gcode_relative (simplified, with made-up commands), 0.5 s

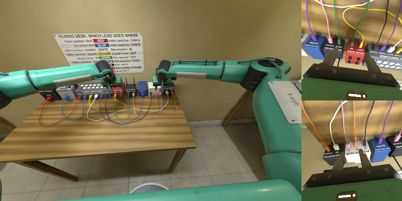R 716 -111 134, 43 1 -90, -2 100 0, 42. L 714 188 141, 43 -2 -90, 3 100 0, 77. Base. Head -4 43. Camera 139 -6 562, 73 -5 -69, -7 -100 0

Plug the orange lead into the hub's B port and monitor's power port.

T1 G91 G1 X-16.9 Y56.5 Z25.9 A-0.2 B0.1 C0.7 S110.0
T2 G91 G1 X-15.5 Y117.7 Z24.7 A0.1 B-0.3 C-0.6 S110.0
